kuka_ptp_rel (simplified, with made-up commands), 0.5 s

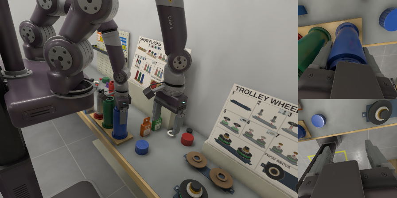R joints 44 31 -4 134 1 20 -45, 278 -399 272, 0 1 -100, 0 -100 -1, 84. L joints -52 37 42 82 0 19 33, 290 -108 127, 0 1 -100, -32 -95 0, 70. Torso joints 853. Base. Camera -97 -679 598, 63 63 -46, 74 -67 10

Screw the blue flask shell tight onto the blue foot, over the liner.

L: PTP_REL {A1 -0.41, A2 0.15, A3 -0.21, A4 0.31, A5 -1.62, A6 -0.67, A7 -55.89}
L: GRIP(57.1)
